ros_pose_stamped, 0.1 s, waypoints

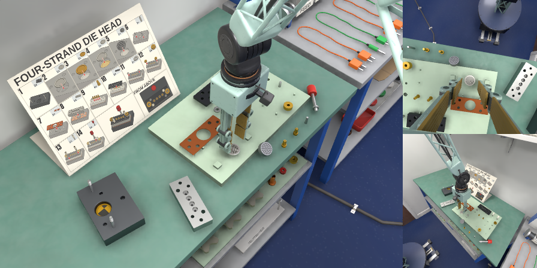R 734 -212 82, 1 0 -100, -4 100 0, 52. Camera 294 377 1041, 42 -44 -79, -72 -69 0
pose: {position: {x: 0.7337, y: -0.2118, z: 0.0823}, orientation: {x: -0.020, y: 1.000, z: -0.001, w: 0.006}}
gripper: {position: 0.0516}

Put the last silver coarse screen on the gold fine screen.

pose: {position: {x: 0.7309, y: -0.2118, z: 0.0743}, orientation: {x: -0.021, y: 1.000, z: 0.001, w: -0.001}}
